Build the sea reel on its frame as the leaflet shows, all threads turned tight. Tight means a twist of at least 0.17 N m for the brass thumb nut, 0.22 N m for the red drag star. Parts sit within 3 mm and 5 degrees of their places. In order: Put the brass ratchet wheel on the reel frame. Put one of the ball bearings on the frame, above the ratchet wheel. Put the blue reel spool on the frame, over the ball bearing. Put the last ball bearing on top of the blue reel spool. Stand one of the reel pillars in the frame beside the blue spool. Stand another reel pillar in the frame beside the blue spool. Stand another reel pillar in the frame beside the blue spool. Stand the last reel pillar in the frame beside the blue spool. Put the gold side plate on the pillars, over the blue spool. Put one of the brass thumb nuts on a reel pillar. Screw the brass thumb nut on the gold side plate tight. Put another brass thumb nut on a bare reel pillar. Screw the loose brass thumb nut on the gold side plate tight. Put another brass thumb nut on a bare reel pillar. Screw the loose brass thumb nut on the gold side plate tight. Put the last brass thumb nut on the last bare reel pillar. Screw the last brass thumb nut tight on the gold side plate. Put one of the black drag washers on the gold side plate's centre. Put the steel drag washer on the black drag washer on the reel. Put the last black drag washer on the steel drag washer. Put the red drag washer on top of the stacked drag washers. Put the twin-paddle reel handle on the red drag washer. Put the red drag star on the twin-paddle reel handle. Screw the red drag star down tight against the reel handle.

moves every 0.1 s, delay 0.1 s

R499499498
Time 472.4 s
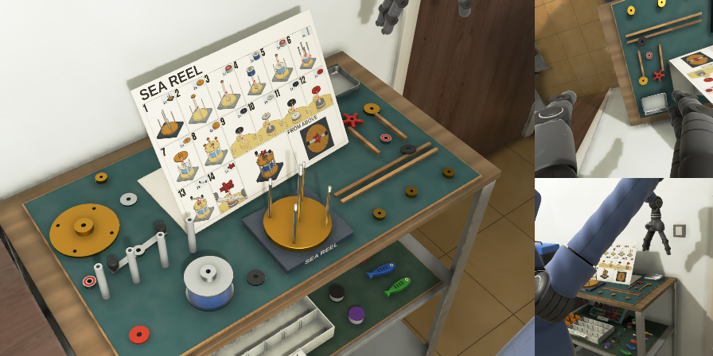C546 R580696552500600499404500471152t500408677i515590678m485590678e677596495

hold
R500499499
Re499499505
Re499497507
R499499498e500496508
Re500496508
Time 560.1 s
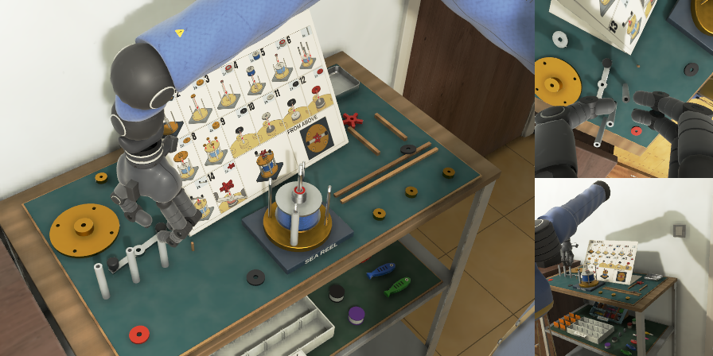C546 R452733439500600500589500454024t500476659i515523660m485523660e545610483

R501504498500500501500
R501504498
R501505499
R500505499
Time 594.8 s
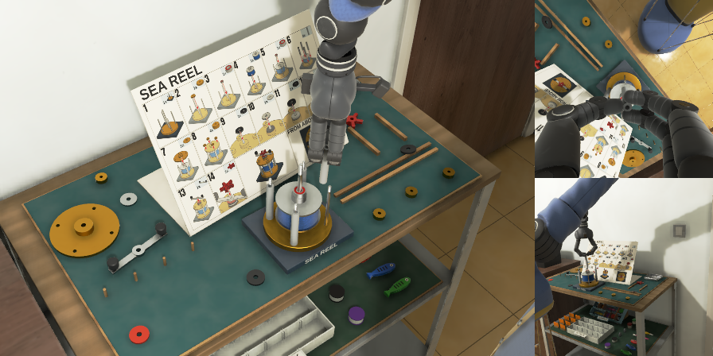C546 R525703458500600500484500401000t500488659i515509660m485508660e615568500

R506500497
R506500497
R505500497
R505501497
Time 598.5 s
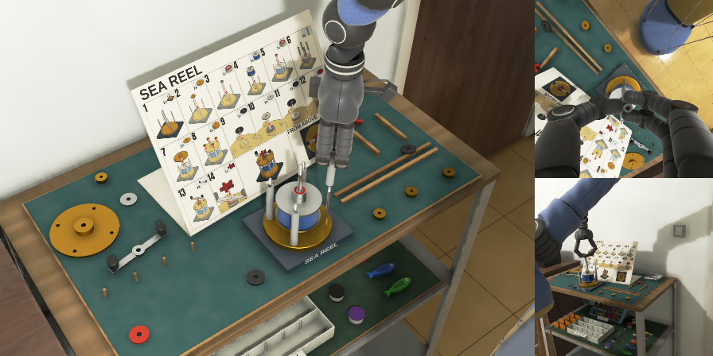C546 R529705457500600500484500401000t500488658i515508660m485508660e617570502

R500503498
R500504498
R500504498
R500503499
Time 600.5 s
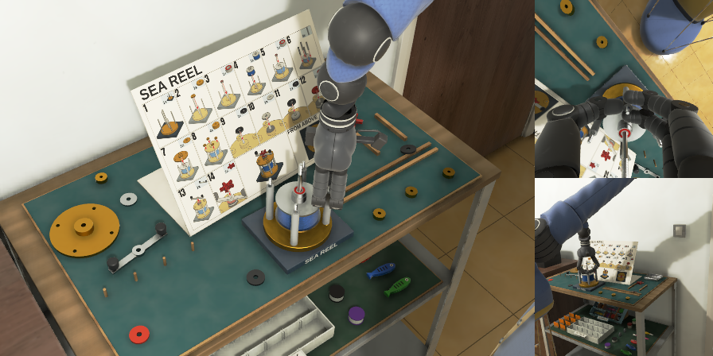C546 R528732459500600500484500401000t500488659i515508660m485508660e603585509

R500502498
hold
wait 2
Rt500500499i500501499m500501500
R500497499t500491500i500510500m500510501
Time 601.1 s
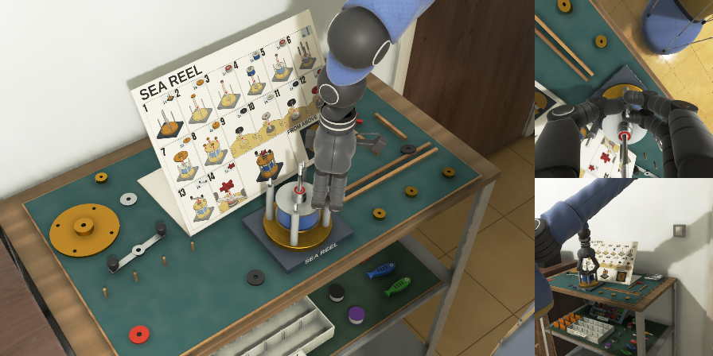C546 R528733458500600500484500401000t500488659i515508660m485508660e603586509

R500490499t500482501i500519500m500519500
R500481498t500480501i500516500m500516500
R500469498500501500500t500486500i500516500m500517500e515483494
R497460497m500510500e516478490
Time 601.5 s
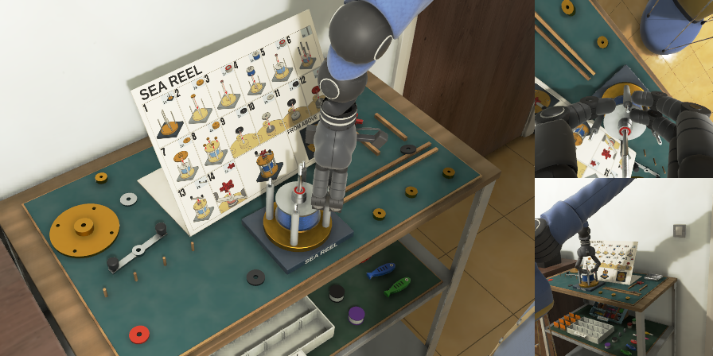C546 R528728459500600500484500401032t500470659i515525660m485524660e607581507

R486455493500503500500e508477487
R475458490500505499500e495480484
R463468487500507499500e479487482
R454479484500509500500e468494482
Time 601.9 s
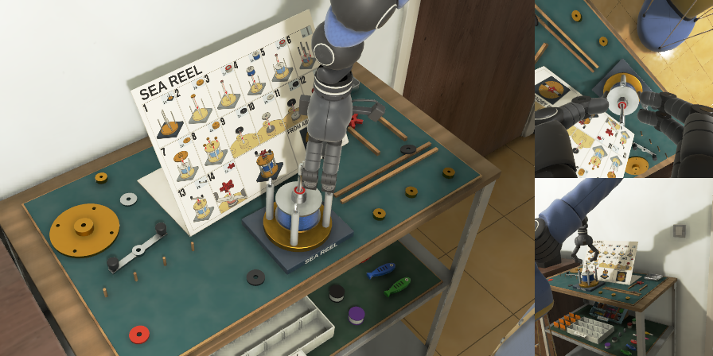C546 R521710456500600500478500402044t500466659i515532660m485532660e605572500

R449489482500509500500e459500483
R449496483500509500500e456505484
R449500482500510500500e456509484
R450502482500510501500e457512483
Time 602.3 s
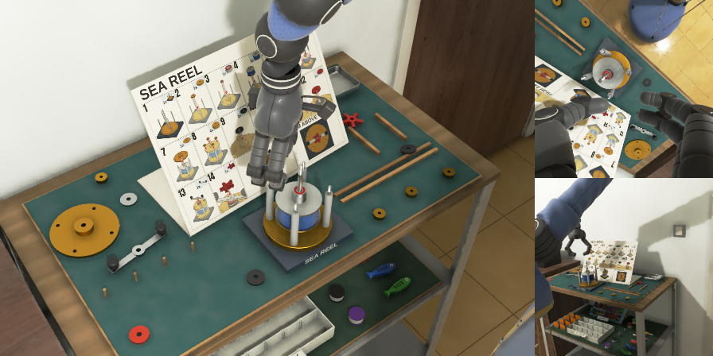C546 R499706450501600500465500406044t500466659i515533660m485532660e586573492

R450503482500510501500e458513482
R449504482500510501500e457514481
R449505484501510501500e458515480
R448506486501510501500e459517479
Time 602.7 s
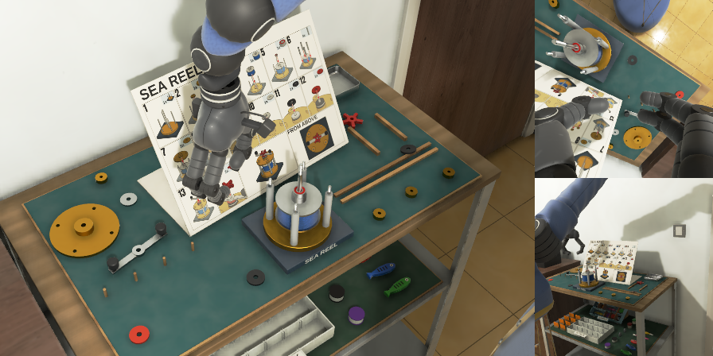C546 R480708444501600500453500412044t500466659i515533660m485532660e572576485

R449509489500510501500e460520479
R449512492500510501500e461523479
R450515497501510501500e462526479
R451518501501510502500e462529479
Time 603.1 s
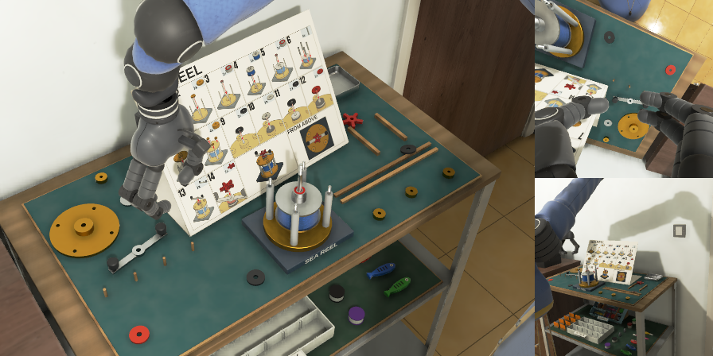C546 R455712439502600500438501421044t500466659i515533660m485533660e550587472

R452522506501509502500e465531481
R455525511501508501500e467534482
R459528516500508501500e469536484
R462530521501508502500
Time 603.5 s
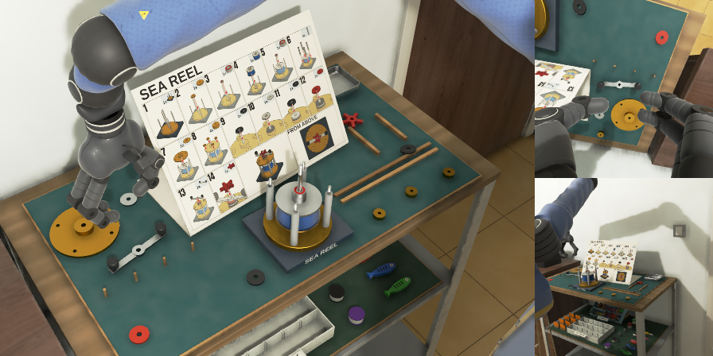C546 R437721442502600500430501429044t500466659i515533660m485532660e538596466

R465532524501507502500
R467533524501506501500e474552490
R471533522501506501500
R475531519501505501500e479548487
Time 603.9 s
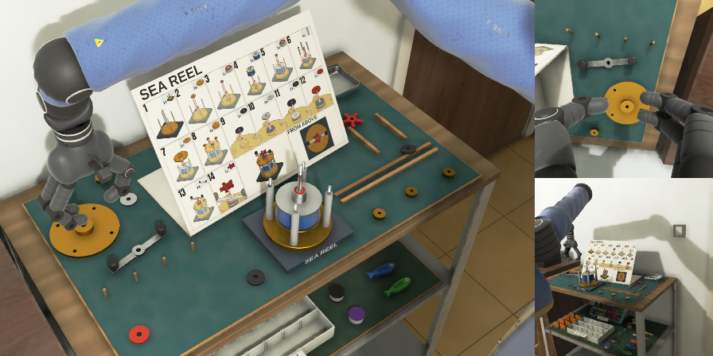C546 R419736452501600499422500438044t500466659i515533660m485533660e524619459

R482525514501503501500e484542489
R490521509501502501500e488534492
R496515506
R500510503
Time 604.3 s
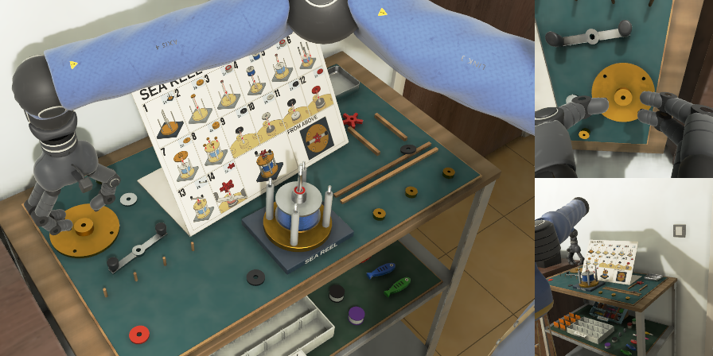C546 R412747457501600499419500442044t500466659i515533660m485533660e519631455

R501506500501500501500
R501504499
hold
hold
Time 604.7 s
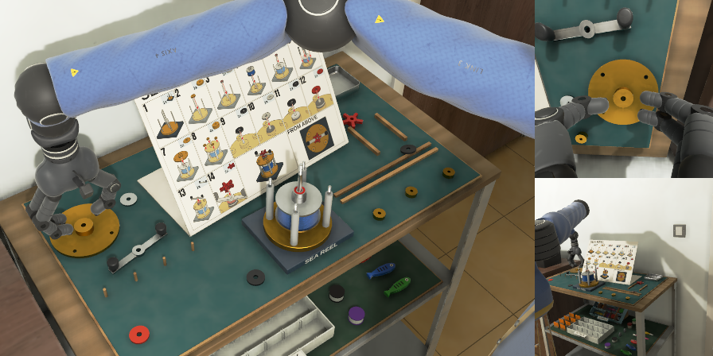C546 R412750458500600500419500442044t500466659i515533660m485533660e519633456

hold
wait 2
R502499500
R503499501
hold
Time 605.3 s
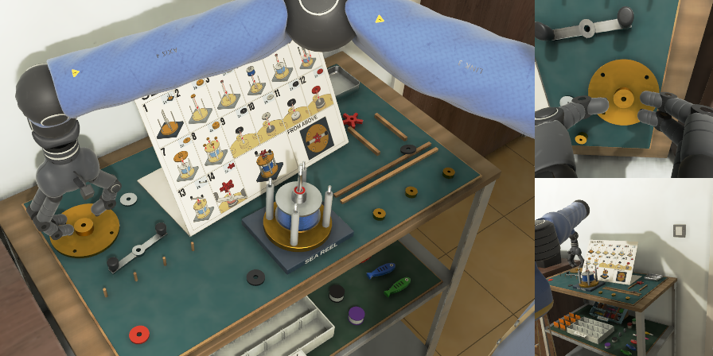C546 R412750458500600500419500442044t500466659i515533660m485533660e520632457

hold
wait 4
R501500499
R500502498
R500504498
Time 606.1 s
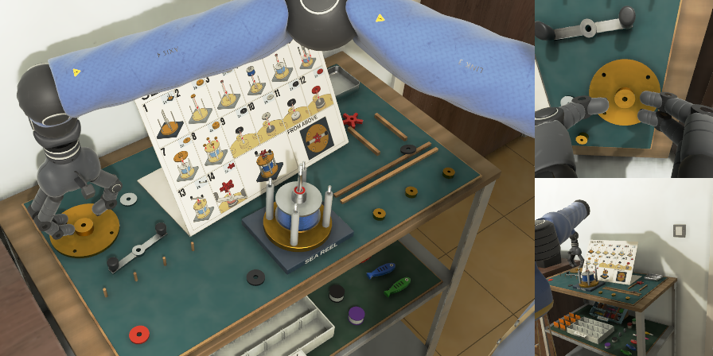C546 R412751458500600500419500442044t500466659i515533660m485533660e520633457

R500504498
R501504499
R501504499
R501505500
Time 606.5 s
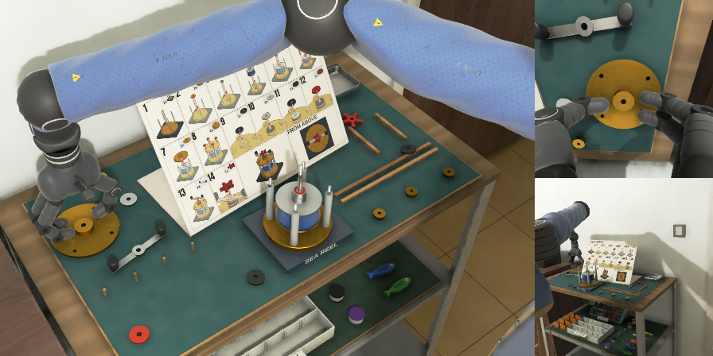C546 R412753458500600500419500442044t500466659i515533660m485533660e519635456

R501505499
R501505499
R501504499
R501503499
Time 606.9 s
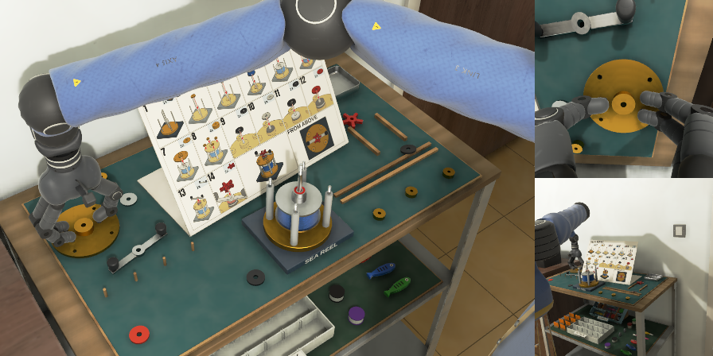C546 R412756458500600500419500442044t500466659i515533660m485533660e519636456

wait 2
Rt500498501i500499500m500499500
hold
Rt500502500i500495500m500495500
Rt500503499
Ri500495500m500495500
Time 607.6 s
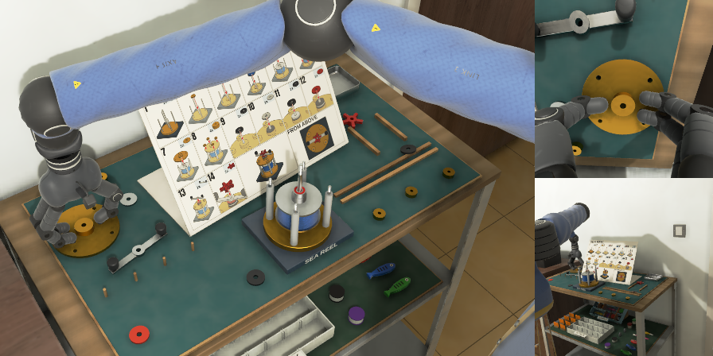C546 R412756458500600500419500442041t500466659i515530660m485530660e519637456

Rt500506499i500495500m500495500
Rt500505500i500495500m500495500
Ri500495500m500495500
Rt500498500i500495500m500495500
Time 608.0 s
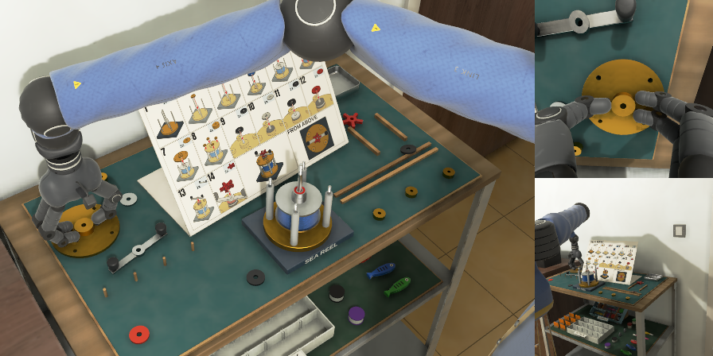C546 R412756458500600500419500442031t500471659i515524660m485524660e519637456

Ri500495500m500495500
Ri500500501m500495500
Rt500505499i500498499m500498499
Rt500511497i500495497m500496497
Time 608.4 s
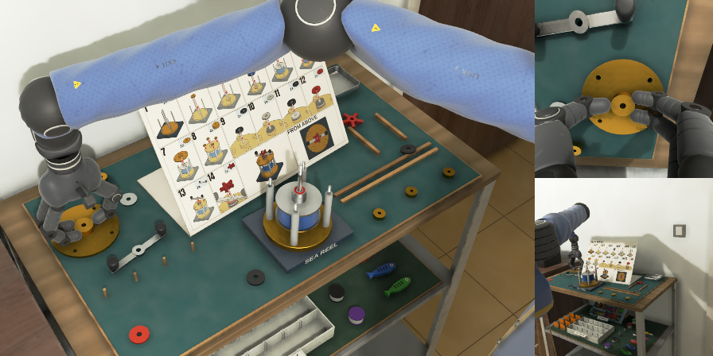C546 R412756458500600500419500442029t500469658i515521660m485520660e519637456

Rt500512495i500493496m500494496
R501498500t500509496i500494497m500494497
R501493499t500510497i500492497m500492497
R501484499
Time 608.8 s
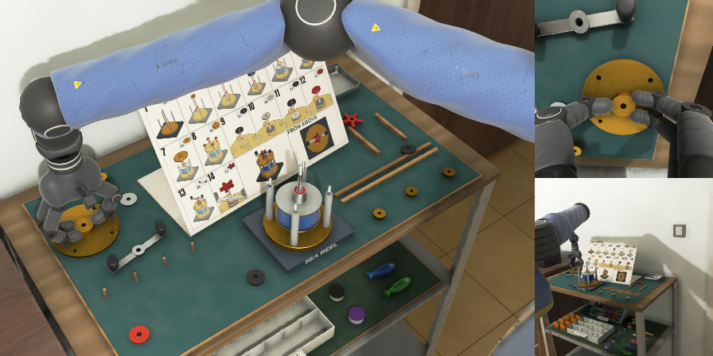C546 R412756458500600500419500442026t500472658i515521660m485520660e519637456

R503472498t500510496i500491496m500491496
R506460497t500511495i500489495m500489495
R512451495t500512495m500488495e509468504
R519449493e514463509
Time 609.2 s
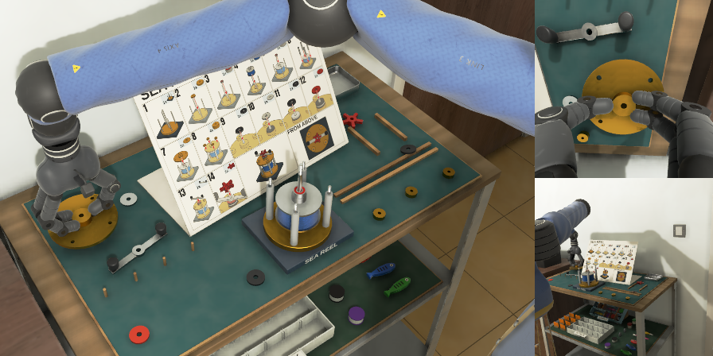C546 R413743457500600500419500442025t500473658i515521660m485521660e523625459

R526451490e519463515
R531455488e522466518
R536460487e525470521
R541463487e527472523
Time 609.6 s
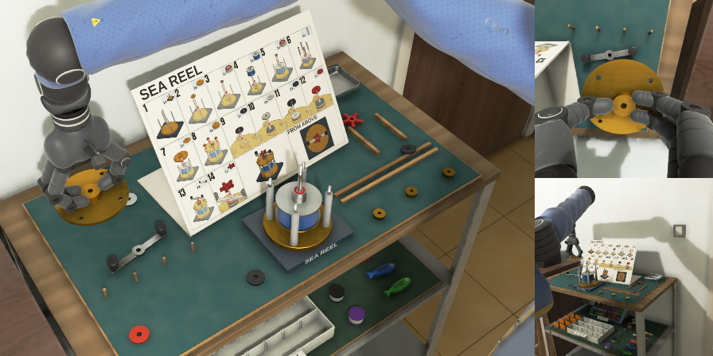C546 R423726454499600501419500442025t500473658i515521660m485520661e531612465

R545468489e530474525
R548472492e532477527
R550477496e535471522
R552480499e537469519
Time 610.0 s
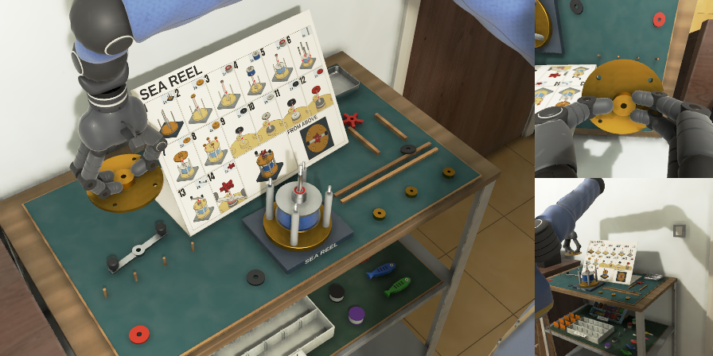C546 R444711449499600501419500442025t500473658i515521660m485520661e550595479

R553484501e537478522
R553487504e538486526
R553490506e539491527
R554491507e540493527
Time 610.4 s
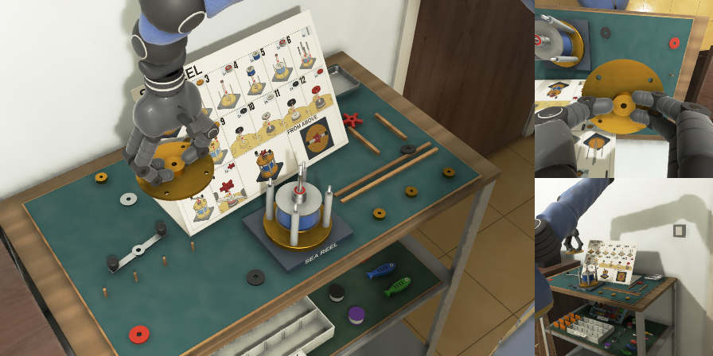C546 R466705451499600501419500442025t500473658i515521660m485520661e568587490

R554493508e541494526
R554494509e542495524
R554495509e543497523
R554496508e543499522
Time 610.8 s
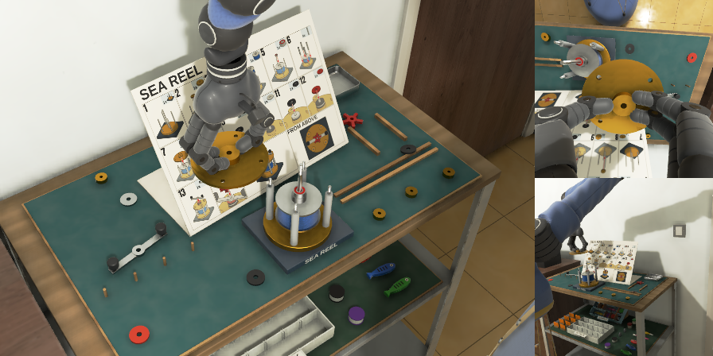C546 R487703454499600501419500442025t500473658i515521660m485520661e582584498

R550498508e540500519
R544500507e537502517
R534504505e527505514
R524507503e517507511
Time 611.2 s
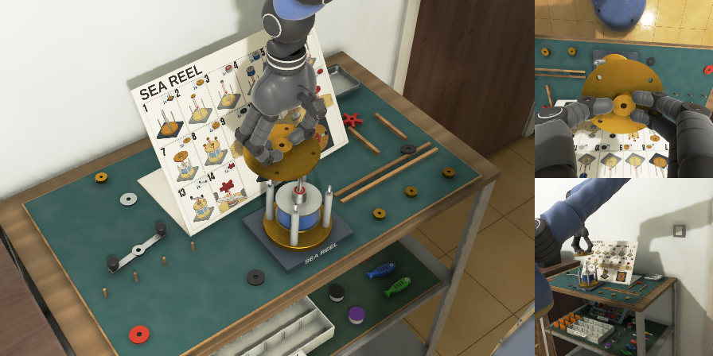C546 R510703458499600500419499442025t500473658i515521660m485520661e603584508

R513509501e507507507
R505509499e501507504
R501507499
R500504499
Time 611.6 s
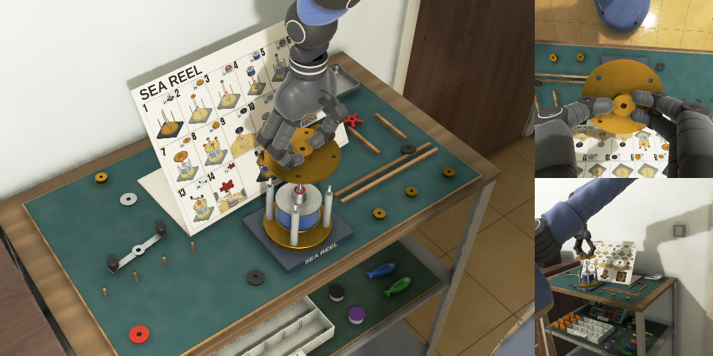C546 R515706459500600500419500442025t500473658i515521660m485520661e605585509

hold
hold
R500498498
hold
hold
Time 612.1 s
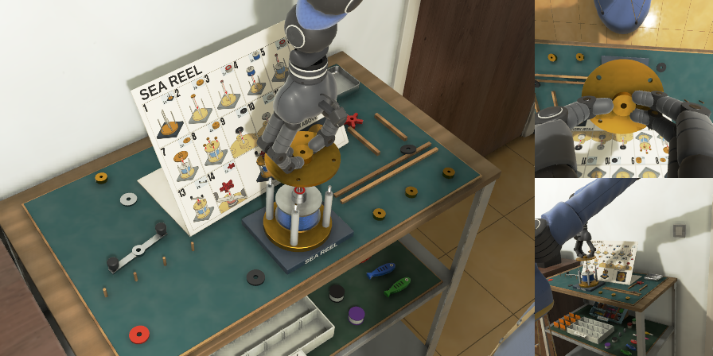C546 R515708459500600500419500442025t500473658i515521660m485520661e605586510

hold
R499498498
hold
R499498497
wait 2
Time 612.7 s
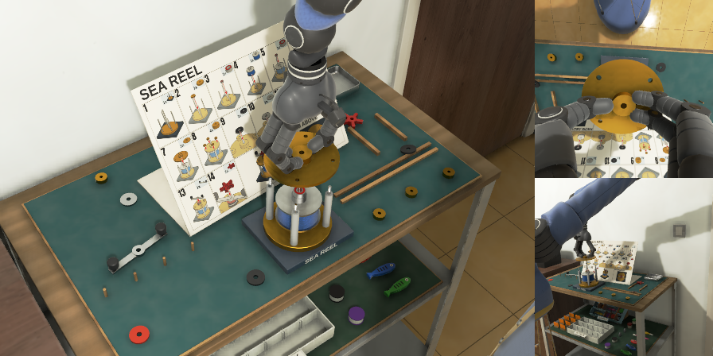C546 R515708459500600500419500442025t500473658i515521660m485520661e604586510

R500498499
hold
hold
hold
Rm500488493
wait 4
R500500499
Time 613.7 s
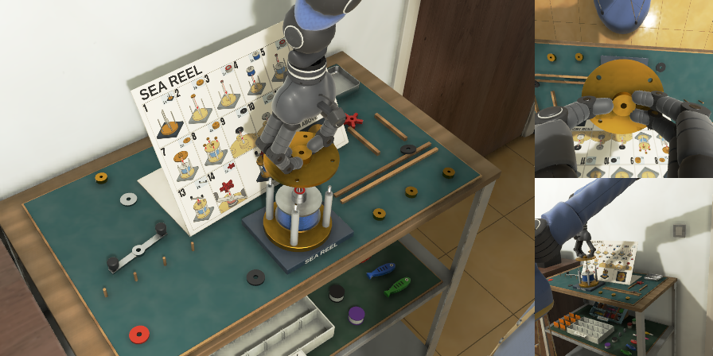C546 R515708459500600500419500442025t500473658i515521660m485520660e604586510

R500502499
R500503499
R500503498
R500504498
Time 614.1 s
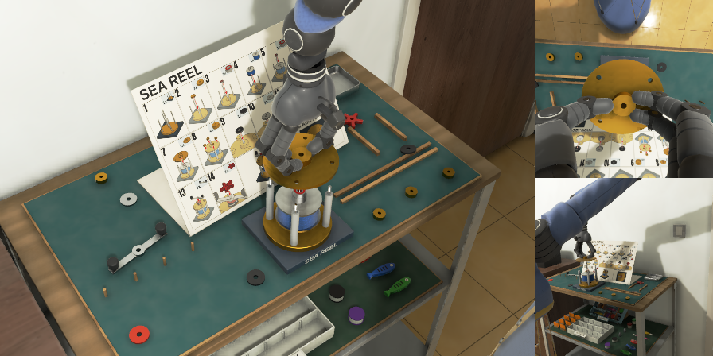C546 R514710459500600500419500442025t500473658i515521660m485520660e604588510

R500504498
R500504499
R500504499
R500504498
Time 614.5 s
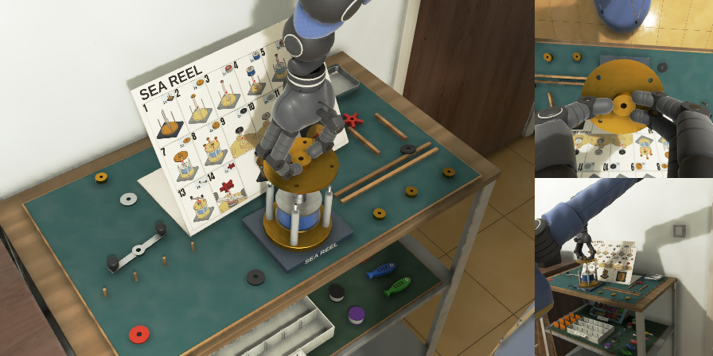C546 R514712459500600500419500442025t500473658i515521660m485520660e603589511

R500504498
R500504498
R500504499
R500504499
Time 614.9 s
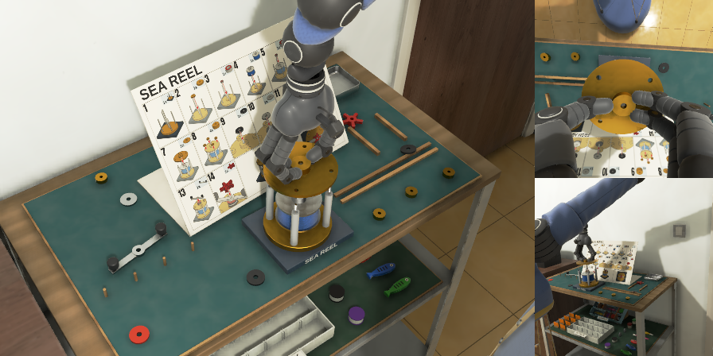C546 R514715459500600500419500442025t500473658i515521660m485520660e602591512

Re499501500
hold
R500498498
hold
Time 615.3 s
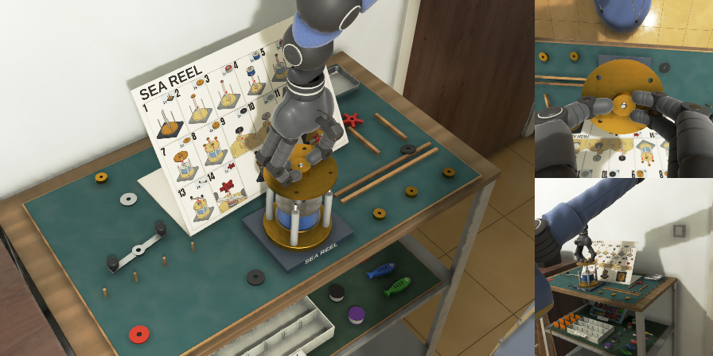C546 R514716459500600500419500442025t500473658i515521660m485520660e601591511

hold
R500499499
R500500499
R500502498
R500503498
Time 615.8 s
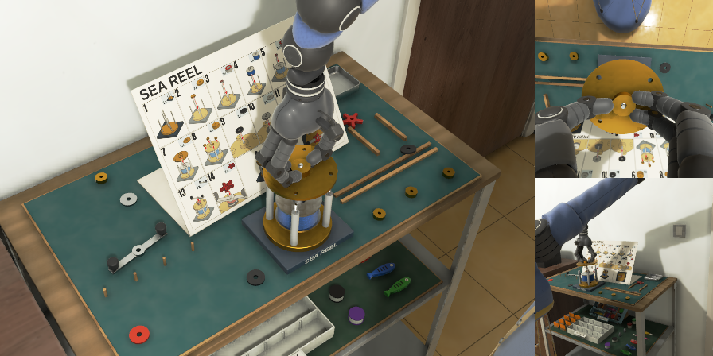C546 R514717459500600500419500442025t500473658i515521660m485520660e601591512

R500504498
R500504498
R500504498
R500504499
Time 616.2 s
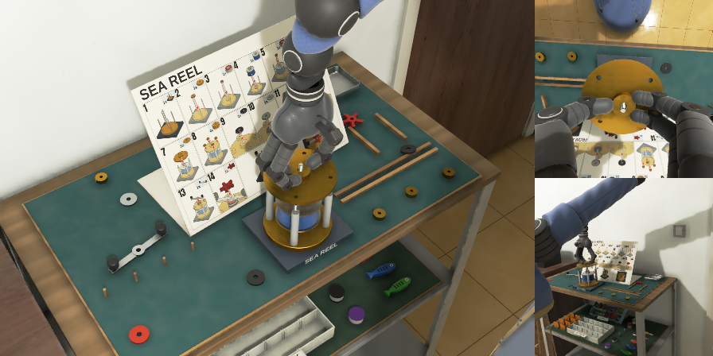C546 R514719459500600500419500442025t500473658i515521660m485520660e601592512

R500504499
R500504498
R500504498
R500503498
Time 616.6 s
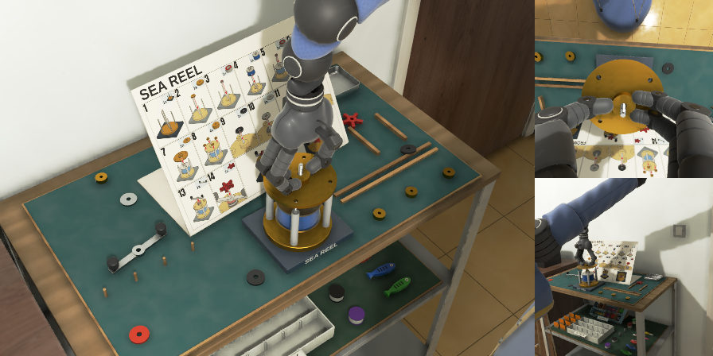C546 R515722459500600500419500442025t500473658i515521660m485520660e599595513

R500503498
R500504498
R500505499
R500504499
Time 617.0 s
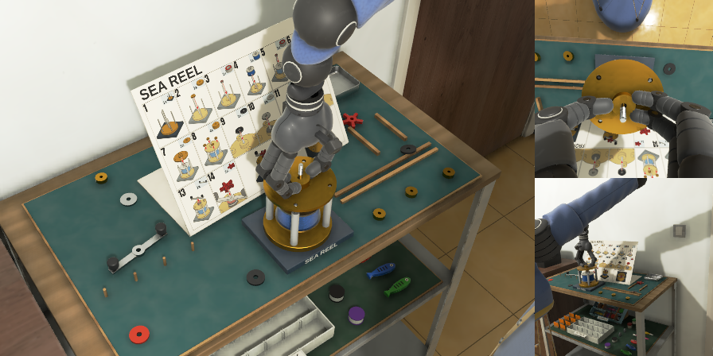C546 R515724459500600500419500442025t500473658i515521660m485520660e599596513

R500504498
R500504498e499502500
R500504499
R500502499
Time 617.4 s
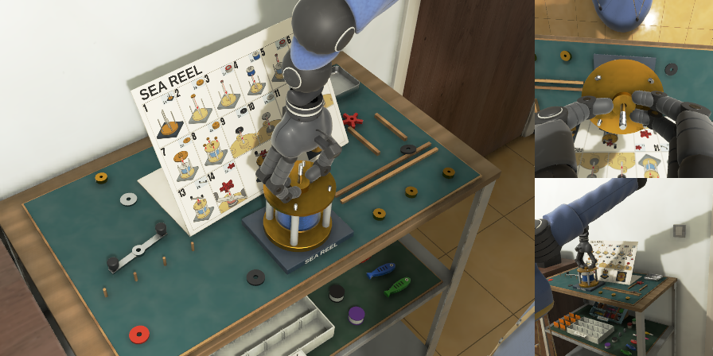C546 R515727459500600500419500442025t500473658i515521660m485520660e598597513

R500501499
hold
hold
Rt500507497i500493497m500493496
Rt500501500i500499500m500499500
